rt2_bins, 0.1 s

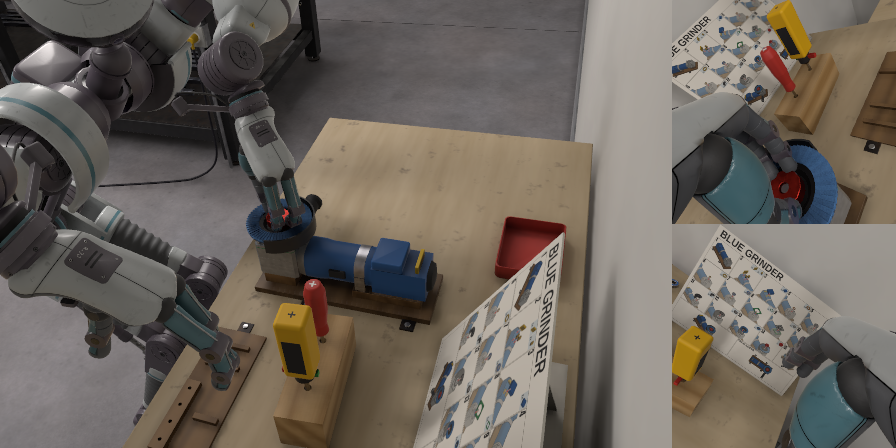R 586 -620 313, 0 0 -100, 100 0 0, 119, tips 21 -14 152, 34 129 154, 9 130 155. L 544 -197 151, 0 0 -100, -74 67 0, 28, tips 21 -36 152, 34 -83 155, 9 -86 153. Base. Camera 909 -952 817, -25 72 -65, 96 25 -9

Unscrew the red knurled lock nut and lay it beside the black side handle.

0 128 128 128 128 128 128 0 128 128 128 128 128 128 128 128 128 128 128 128 128 128 163 225 128 128 128 128 128 128 128 128 128 128 128 128
